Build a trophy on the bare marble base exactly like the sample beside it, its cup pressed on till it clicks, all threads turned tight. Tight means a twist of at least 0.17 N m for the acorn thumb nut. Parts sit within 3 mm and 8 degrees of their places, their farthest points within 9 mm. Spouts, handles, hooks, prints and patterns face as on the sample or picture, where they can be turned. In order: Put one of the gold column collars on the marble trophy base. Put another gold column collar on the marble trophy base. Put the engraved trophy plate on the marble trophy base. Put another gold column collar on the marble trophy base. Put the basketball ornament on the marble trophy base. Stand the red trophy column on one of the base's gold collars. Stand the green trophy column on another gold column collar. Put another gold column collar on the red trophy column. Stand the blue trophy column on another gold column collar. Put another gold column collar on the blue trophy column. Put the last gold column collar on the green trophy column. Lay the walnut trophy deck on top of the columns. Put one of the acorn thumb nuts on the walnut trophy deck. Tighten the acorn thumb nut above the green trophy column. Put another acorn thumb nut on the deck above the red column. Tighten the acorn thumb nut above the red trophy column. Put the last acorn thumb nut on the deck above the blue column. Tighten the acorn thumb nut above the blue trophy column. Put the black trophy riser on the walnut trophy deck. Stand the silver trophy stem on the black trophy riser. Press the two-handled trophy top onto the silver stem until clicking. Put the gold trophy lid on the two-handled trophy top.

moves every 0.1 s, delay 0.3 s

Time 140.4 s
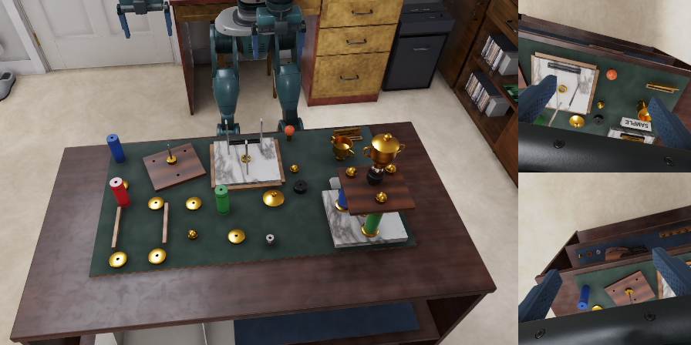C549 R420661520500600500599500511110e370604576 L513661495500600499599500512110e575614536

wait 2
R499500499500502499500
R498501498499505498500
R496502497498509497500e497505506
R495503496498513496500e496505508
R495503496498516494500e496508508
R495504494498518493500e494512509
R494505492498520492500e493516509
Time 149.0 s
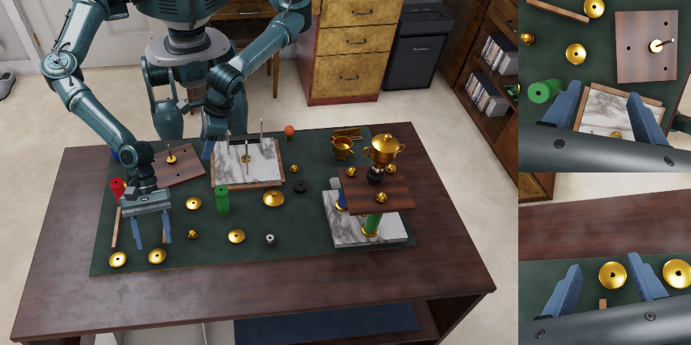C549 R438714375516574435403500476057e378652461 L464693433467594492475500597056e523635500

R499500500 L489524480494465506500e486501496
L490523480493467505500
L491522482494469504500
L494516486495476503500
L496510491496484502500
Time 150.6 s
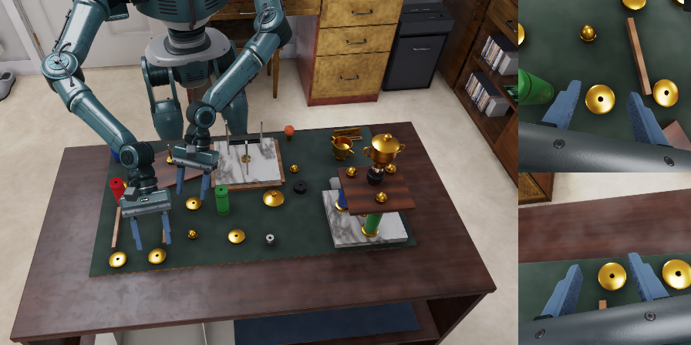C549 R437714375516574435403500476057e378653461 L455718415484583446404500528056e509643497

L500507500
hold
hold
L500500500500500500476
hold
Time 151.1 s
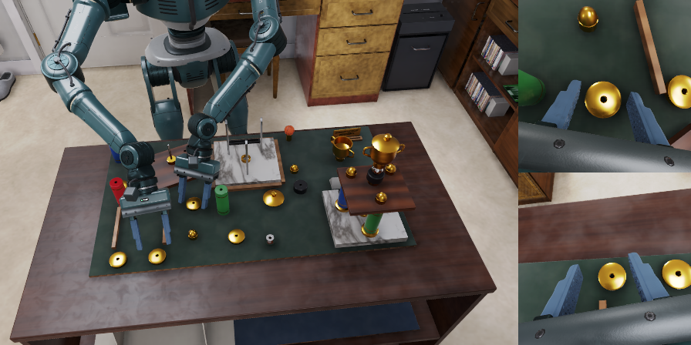C549 R437714375516574435403500476057e378653461 L455726415484583446404500528056e506650498

hold
hold
hold
hold
L500492501500500500490
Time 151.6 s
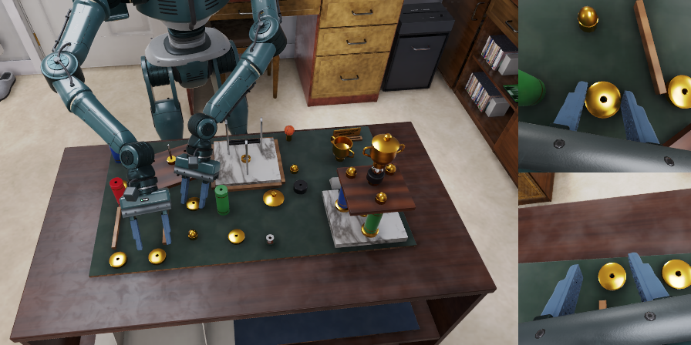C549 R437714375516574435403500476057e378653461 L455727415484583446404500528041e506650498

L501482503
L504470510
L507461518
L511454524e532459503
L516452527501501500500e536457509
L526456529501502500500e542461515
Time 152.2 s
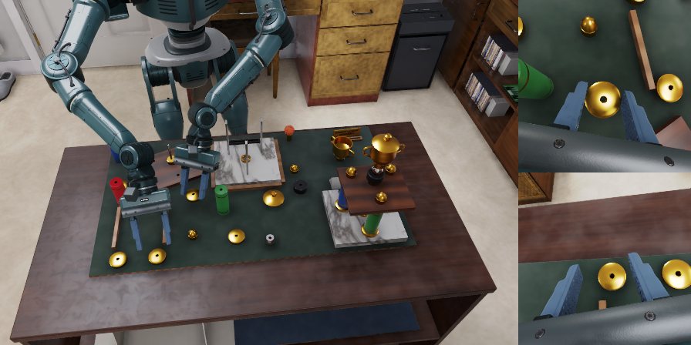C549 R437714375516574435403500476057e378653461 L456717418484583446404500528041e510644497

L535464530501503500500e546469521
L543469529501504500500e549474527
L546473529501504500500e549480532
L547475528500504500500e547481537
L547476528500505500500
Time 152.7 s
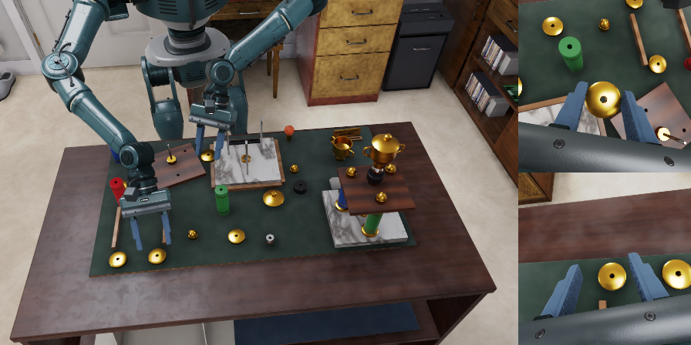C549 R438714375516574435403500476057e378653461 L469694433482583447405500531041e531624504

L542482526501505500500
L537490522501504500500
L525501514
L513510507
L504510503
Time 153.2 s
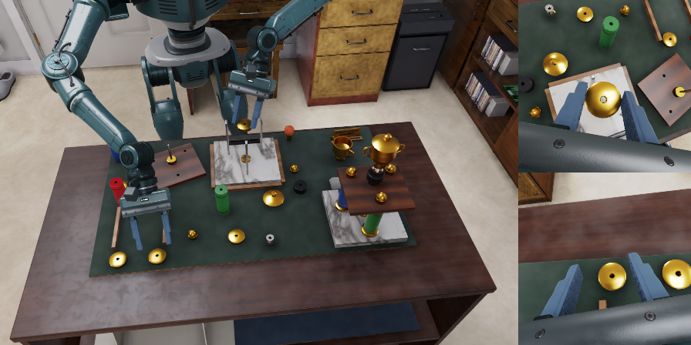C549 R438714375516574435403500476057e378653461 L492682448478583448408500539041e554615524

hold
hold
hold
L503500507
L507500515
L509501521e511499517
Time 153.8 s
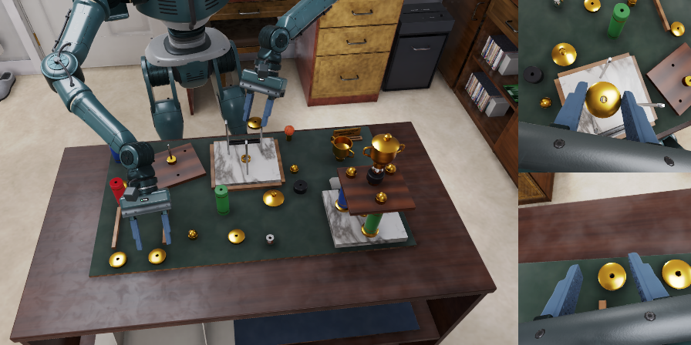C549 R437714375516574435403500476057e378653461 L497685452478583449408500540041e559617531

L509503521e510499517
L506506514
L503507506
L501507501
L500506500
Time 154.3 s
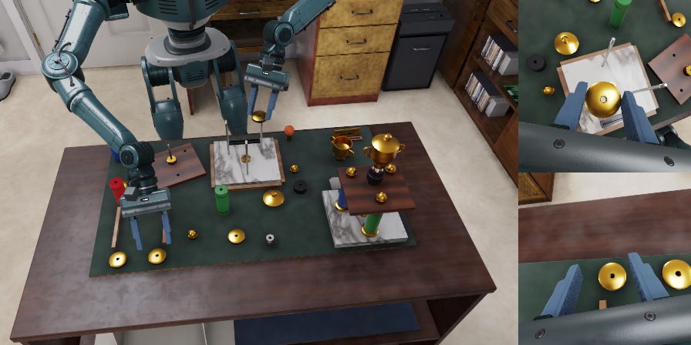C549 R438714375516574435403500476057e378653461 L500685459478583449408500540041e563617537

L500504500
hold
hold
hold
R499506499 L500511500
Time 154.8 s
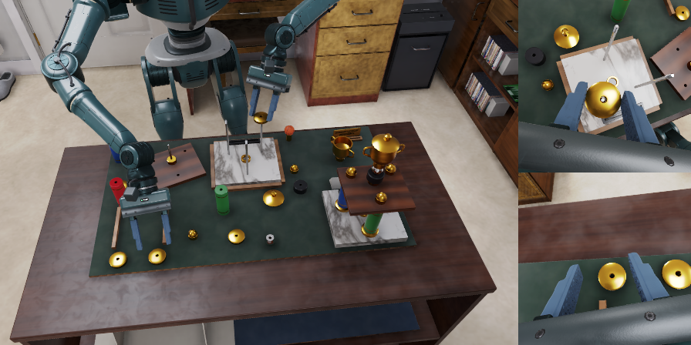C549 R437714375516574435403500476057e378653461 L501688461478583449408500540041e564618538

R499514499 L500524500
R499523499 L500539500
R500526499 L500548500e497527489
R500523500 L499552501e496530489
R500516500500500500476 L500549501e496529490
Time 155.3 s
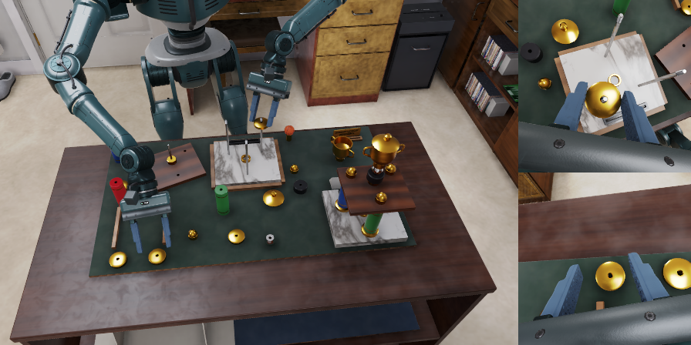C549 R437718374516574435403500476057e379654462 L501696461478583449408500540041e564621537

R500508500 L500538501
L500524501500501500500
L500511501
hold
hold
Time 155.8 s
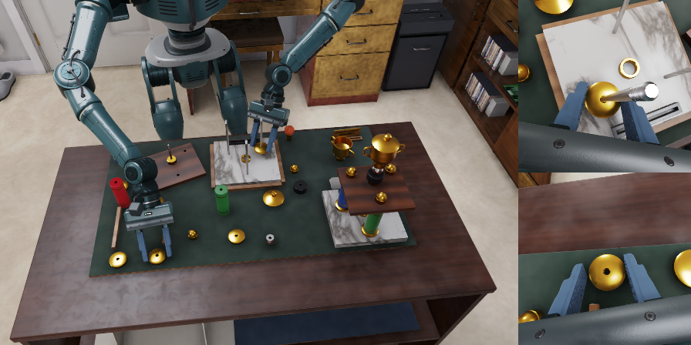C549 R437727374516574435403500476042e383659463 L501720461478583449408500540041e562636532

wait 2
L500501500500500500510
R500498500 L500499500500500500509
R501489501500499500500 L500493501
R504478504500497500500 L501485504
R516469514500491500500e485480497 L506477511
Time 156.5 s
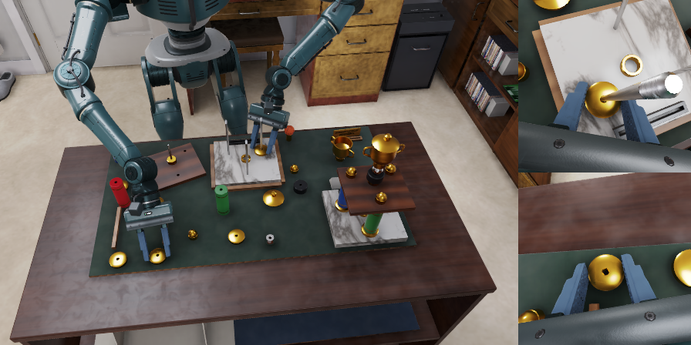C549 R437727374516574435403500476041e383659463 L501721461478583449409500541046e562638531

R529465526501483500500 L511472520501500500475
R538466535501477501500 L520474527503505499500
R541471539500474500500 L529482530506511497500e518486540
R541475538500475500500 L535490530508516495500e515495540
R538479536501477500500 L538497530510519493500e512497536
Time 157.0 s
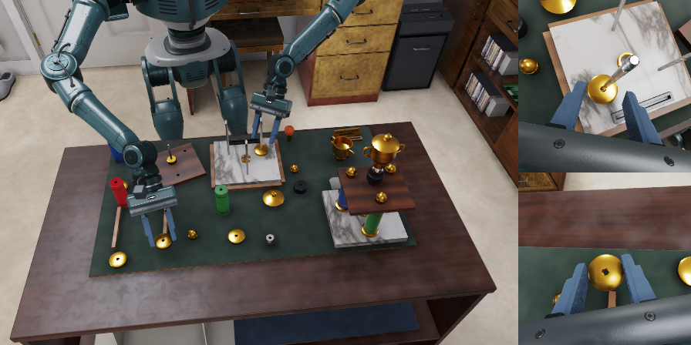C549 R444714380525574438407500463041e376652461 L503712466478583449409500541041e566632538

R539480537501476500500 L541501529510523492500e509502532
R542477541501473500500 L547504530511526490500e507503528
R544475543500472500500 L551506532511528487500
R544475544500472500500 L553507531510529485500
R543476544500472500500 L554507530508529485500
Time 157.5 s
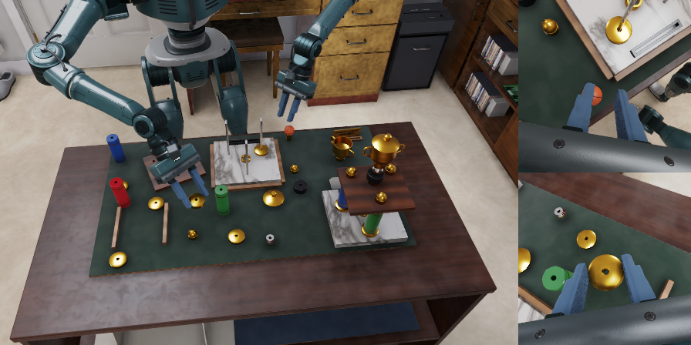C549 R464700401550574455433500426041e373645461 L522707483474592470425501566025e573628558

R541478543501473500500 L552507528506527485500
R540480542501474500500 L544506523505522486500
R538484541500475500500 L531504516503516489500
R530493532500480500500 L518502508501509494500
R519503521500487500500 L508501503501504497500
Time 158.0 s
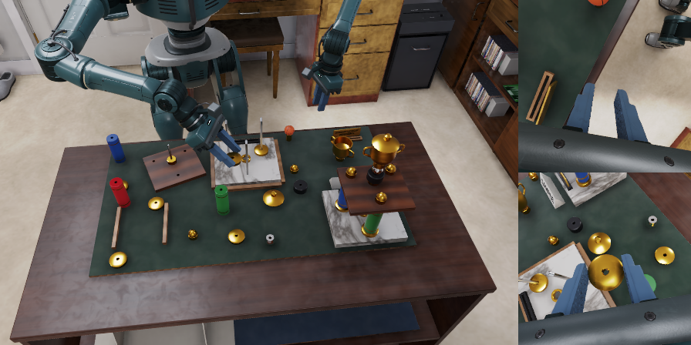C549 R487687426565574486479500402041e381641459 L549710500490599496468501595025e574630570

R509507511500493500500
L499500499500500500500
R501501500
L500500500
R500500500
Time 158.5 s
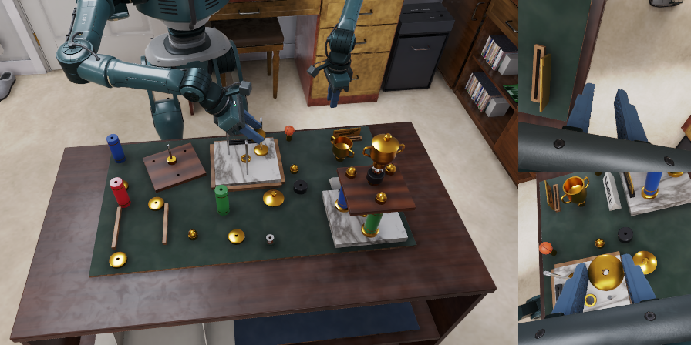C549 R500684441567574507510500401041e393643459 L558712505500600500483500599025e574630573

R494500500
R484501500
R480504499
R484506499
R491507500
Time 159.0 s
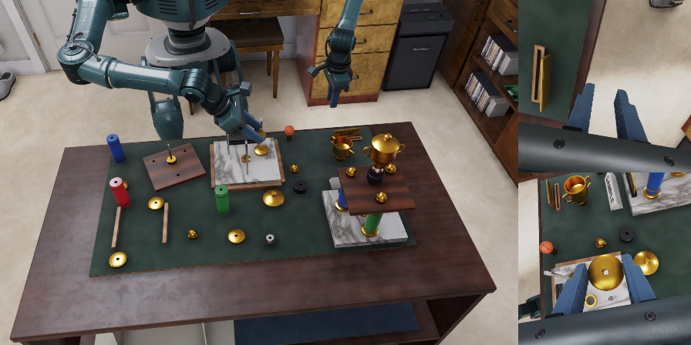C549 R500685441567574507511500401041e392643459 L558712505500600500483500599025e574630573

R496508501
R499507500
hold
hold
R500500500
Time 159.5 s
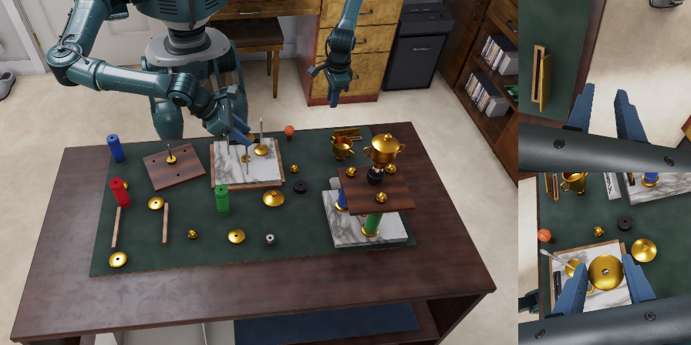C549 R493687441567574507510500401041e385645459 L557712505500600500483500599025e574630573

hold
R500506500 L502501495
R500517500 L507504486
R500531500 L514509474
R500545501 L520513463
R500551501 L521515460
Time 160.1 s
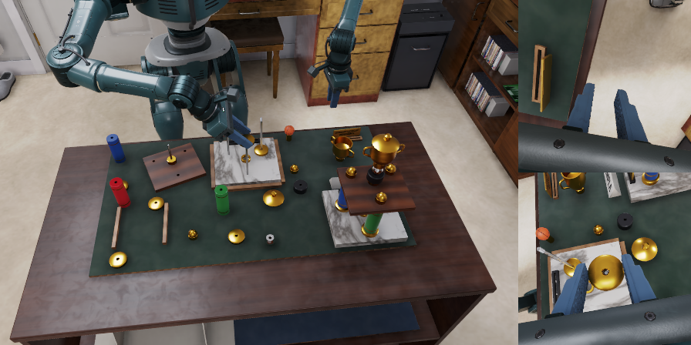C549 R493689441567574507511500401041e386646459 L558712504500600500483500599025e574630572

R500553501 L518516466
R500544501 L512517478
R500531501 L506517490
R500517501500499500500 L501513498
R500507501
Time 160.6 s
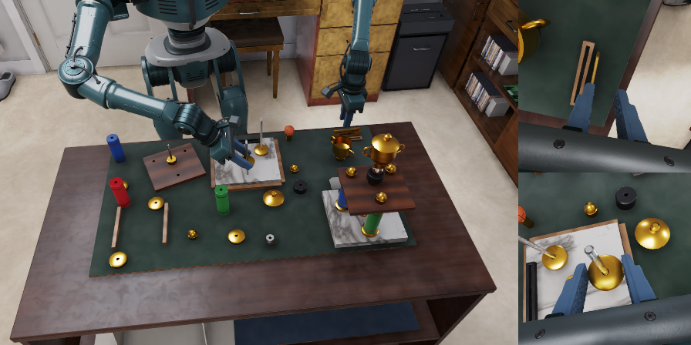C549 R493712441567574507510500401041e388658462 L567718487499600501483499599025e572632555

L500501500
hold
L500500500500500499475
L500500500
hold
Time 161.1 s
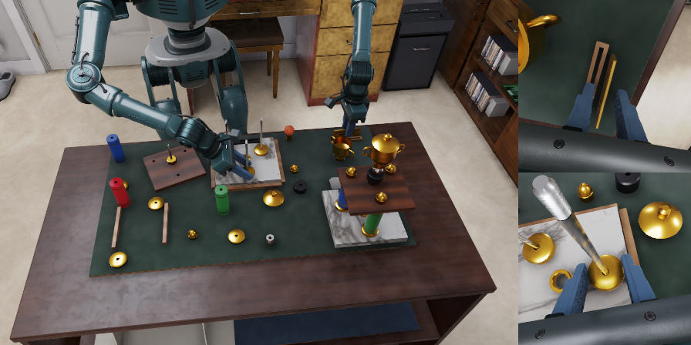C549 R493721441567574507511500401041e389663464 L569724485499600500483500599025e571634551

hold
hold
hold
hold
hold
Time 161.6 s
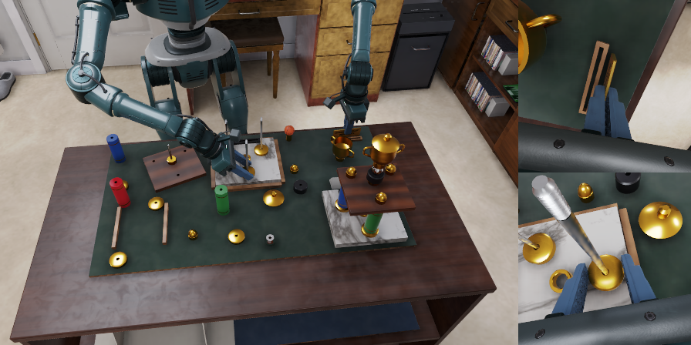C549 R493721441567574507511500401041e389663464 L569724485500600500483500599002e571634551

R500501500500500501510
R500499500 L500498500
R499494499500501500500 L500489500
R493490497500503500500 L499478499500498500500
R479491491500508501500 L493468499500492500500
R465494485500514502506e469484497 L486463498500484500500
R452497480500520503500 L478469496500475500500
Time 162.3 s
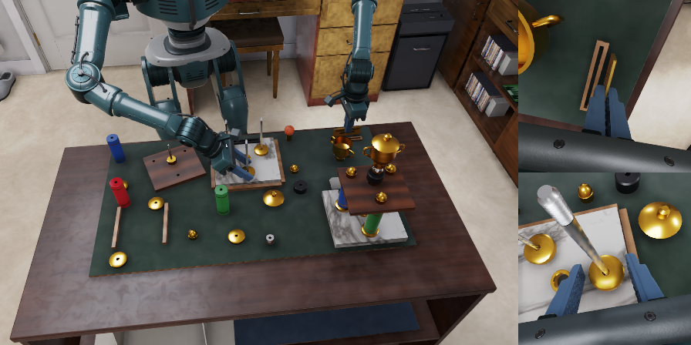C549 R492720441567574507510500400051e389662464 L569720485500600500483500599002e571633552

R445498477500522504500 L472480496500469500500
R441498475501523504500 L469490495500466500500
R441498476502524504500 L468496495500464500500e495493487
R440499476502525504500 L468499495500463500500
R442499475502524503500 L468500495500464500500
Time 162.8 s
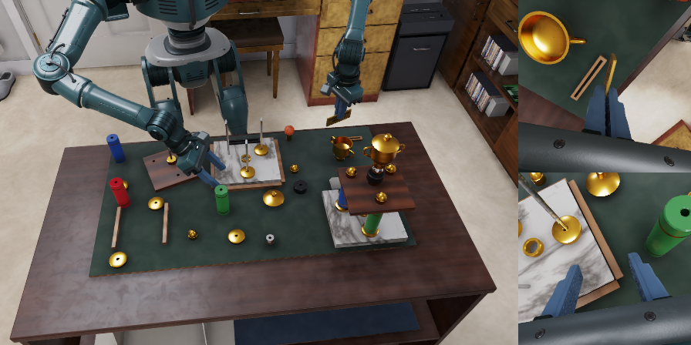C549 R470717430561578486478500402057e372654463 L558706483500600500445501584002e572628553

R449498468502523503500e479492509 L468500495500464501500
R458498460502523503500e495493501 L469500495500464500500
R463498452503524504500 L469500495500464500500
R465499448503524503500 L468500495500464500500
R465498446503524503500 L468499495500463500500
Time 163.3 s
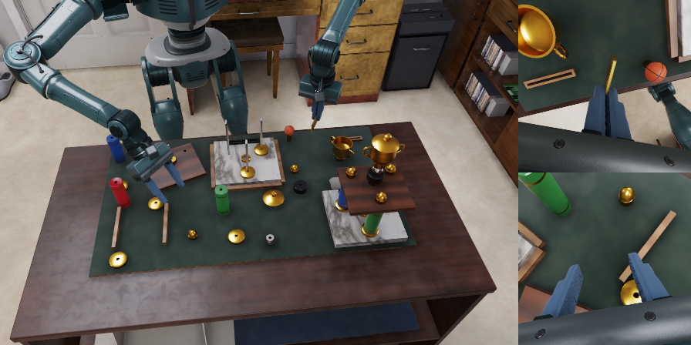C549 R440716414545582465438500421057e354650468 L541705479500600500405500531002e569625546

R465498448503523503500 L469500495500464500500e488496480
R466497450503523502500 L469500495500464500500e487494480
R469497454502522501500 L469499495500464500500
R477498465502516501500 L469499496500464500500
R485499477501510501500 L469500496500464500500
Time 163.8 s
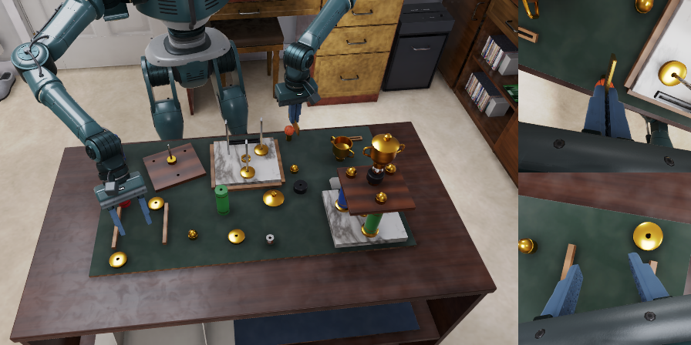C549 R422715386522587455410500456057e361649465 L524705476500600500406500465002e564624535

R493499488500505501500 L468500495500464500500
R498500496 L468500495500464500500
L469500495500464500500e481497481
L471502495500466500500e479495481
L473505496500469500500e481500483
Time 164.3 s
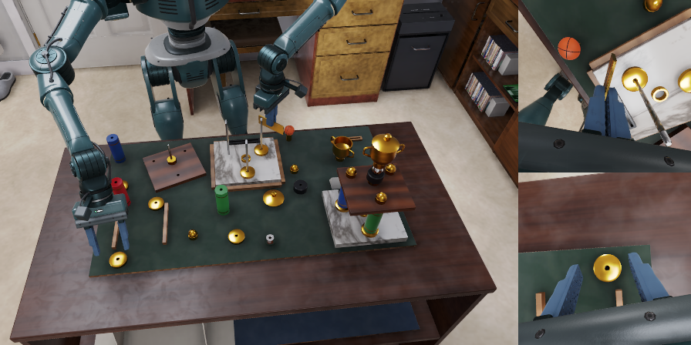C549 R413715372511588454403500476057e373649462 L507705473500600500448500415002e556623524

L476508496500472500500e483504485
L483512497500480500500
L490514499500488500500
L496509500
L499503500
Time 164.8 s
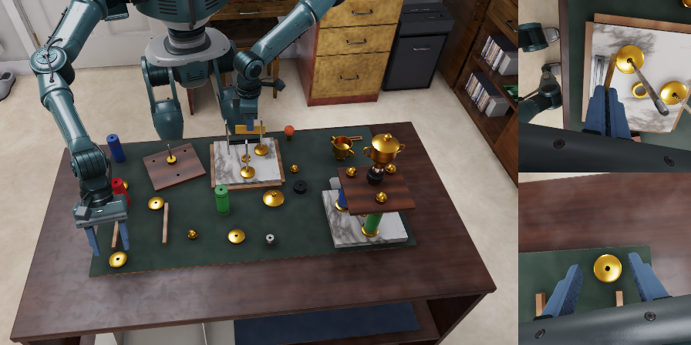C549 R413715372511588454403500476057e373649462 L493707470500600500499500400002e546622514

L500500500500500500500
hold
R500501500 L499501501
R500506500 L496507505500499500500
R501513500 L492513508501498499500
R501522500 L494514506
R501526499 L498512503
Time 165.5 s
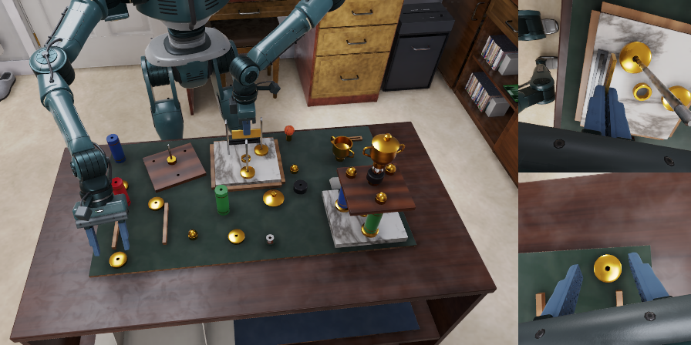C549 R413715372511588454403500476057e373649462 L490711470500600500510500401002e544624512

R501522500 L500510501
R500515500 L500508500
R499508500 L500505500
hold
L500502500500500500500
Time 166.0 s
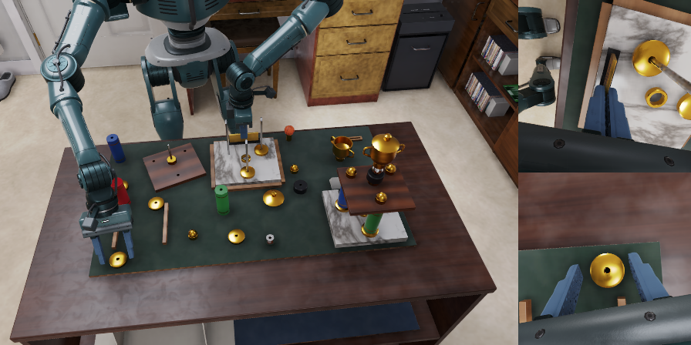C549 R413725372511588454403500476057e378655462 L488717472501600501512501401002e542628510

R501500500500500500476
R500500500
hold
hold
hold
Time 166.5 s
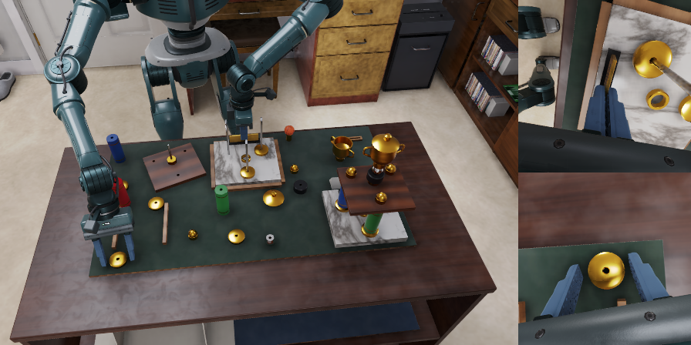C549 R413727372511588454403500476057e379656462 L488718472500600501512501401002e542629510

hold
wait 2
L500501500500500500511
R500499500 L500498500
R501494500 L500490500
R502488502 L502479500500501500500
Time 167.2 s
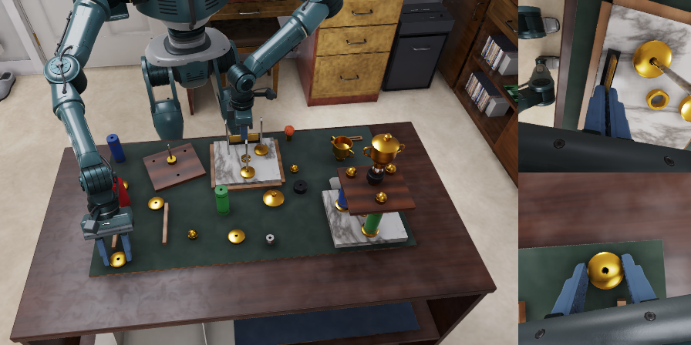C549 R413727372511588454403500476041e378656462 L488718472500600501512501401002e542629510

R509485510 L513472502500507501500
R517484520500499500500 L525470505500514503500
R527480531500498500500 L540479509500522505500
R534478540501498500500 L551491512501528506500
R538477543501498500500e488484500 L555502513502530507500e536505540
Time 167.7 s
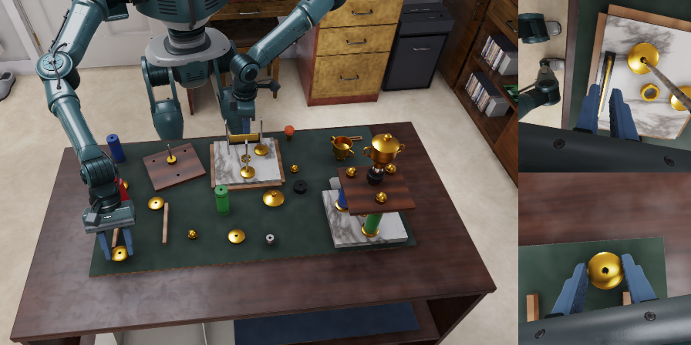C549 R416722375511588454403500476041e375653462 L492709473499600501505501400013e545624513

R538478544500498500500e493485500 L552508512502529506532
R538479545500498500500e500488498 L540509509501522504500
R538479545501498500500 L526506506501515503500
R540478544501498499500 L513503503501508501500
R539478543500498499500
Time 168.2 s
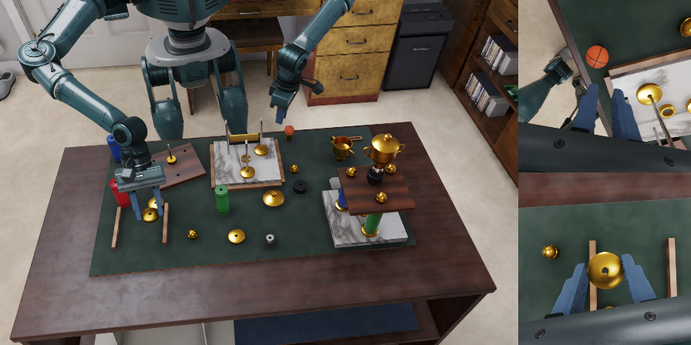C549 R434710397513588454404500472041e367645462 L518707480489599505457500410021e563624533

R540477545500497500500
R539478545
R539478544500498500500e526490494
R538478544500497500500e530488494
R537479543e532488495
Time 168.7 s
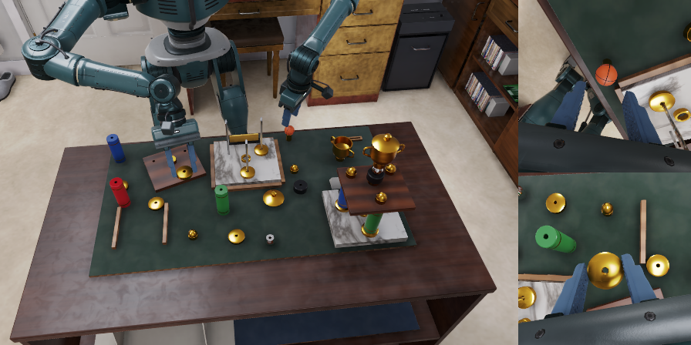C549 R454698422515588455405500468041e372641460 L523708481488599507448500415045e565626537

R534482540501498500500
R527484530
R517490519 L500500500
R508495509500499500500
R503499503
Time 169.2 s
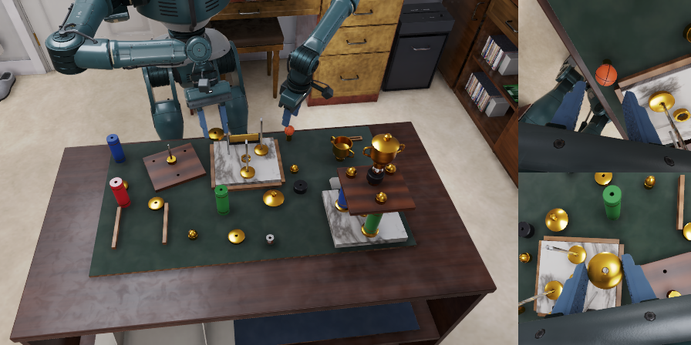C549 R473687445517588456407500464041e389636458 L523708481488599507448500415045e565627537

hold
hold
hold
hold
hold
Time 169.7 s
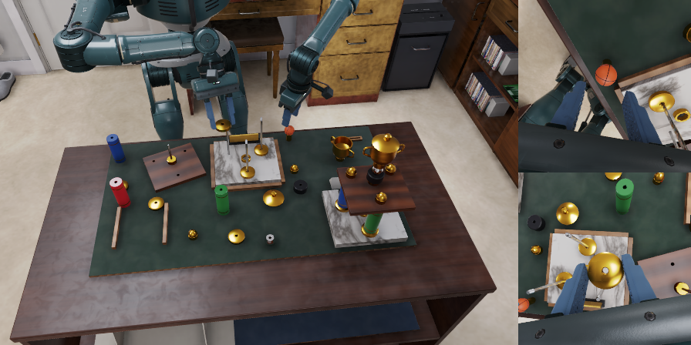C549 R476685449517588456407500464041e394635459 L523708481488599507448500415045e565627537

R501501508
R502502516
R503504523
R504505524
R503506516
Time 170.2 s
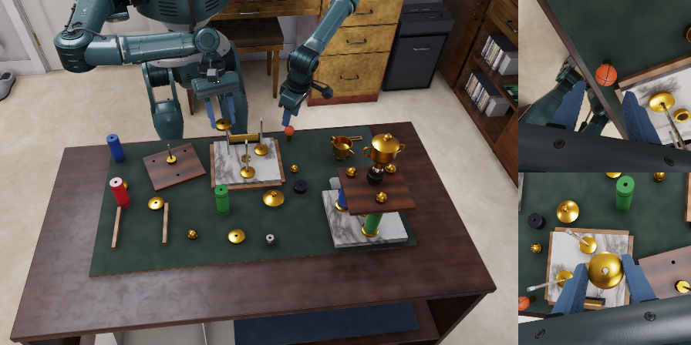C549 R476686451517588456407500464041e394635459 L523708481488599507448500415045e565627537

R501507506
R500507502
R500506501
R500504500
hold
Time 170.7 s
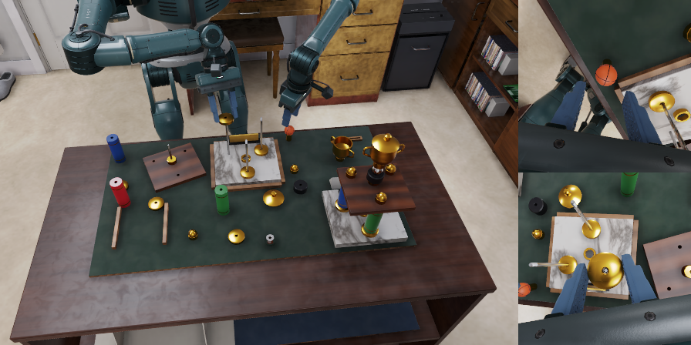C549 R477689459517588456407499464041e398636459 L523708481488599507448500415045e565627537

hold
R500500500
R500502500 L500501500
R500511500 L500506500500503500500
R500523500 L501513499500505500500
R500538500 L501521499500505500500
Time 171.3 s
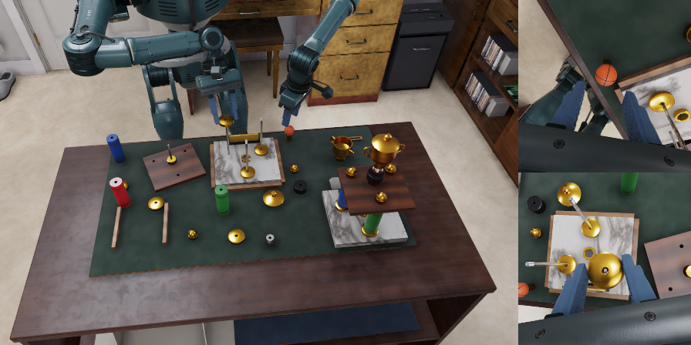C549 R477690459517588456407500464041e398637459 L523708481488599507448500415045e565627537

R500549500500500499500 L500526500
R500553500e502526504 L500522500500502500500
R500549501 L500515500500501500476
R500537501 L500507500
R500524501 L500502500
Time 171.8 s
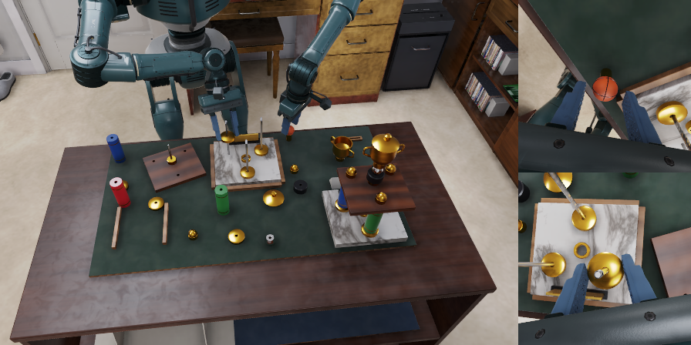C549 R477709459517588456407500464041e398646460 L523718481489599508442500418045e564631535

R500511500
hold
hold
hold
L500500500500500500490
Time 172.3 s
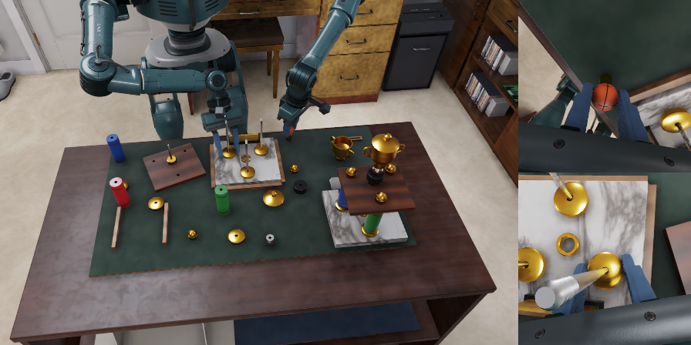C549 R477722459517588455407500464041e399655462 L523720481489599508442500419028e564633534

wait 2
R500502500501500500510
R500500500 L500498499
R499493501 L500490499
R498485505 L500479500
R495477513 L500466500
R491471519500500500496 L497459501500501500500
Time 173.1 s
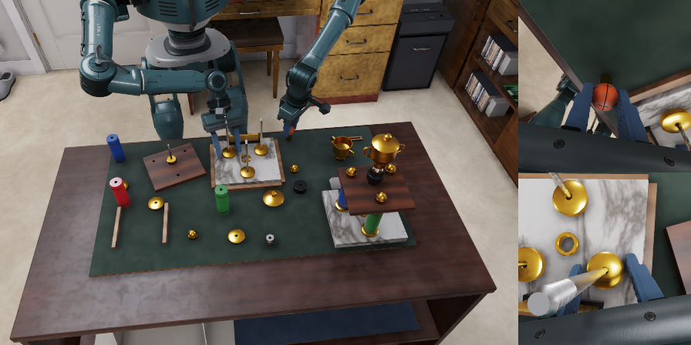C549 R477723459517588456407500464050e399655462 L523720481489599508442500419027e564633534

R483471514500498500500 L487463502500506501500
R474475503501495501500e472480495 L475473504501511501500e493485492
R463480487502493501500e452477497 L461479505501518500500
R454484475502491501500 L452482506500523500500
R451488468502490502500 L454484503500523500500
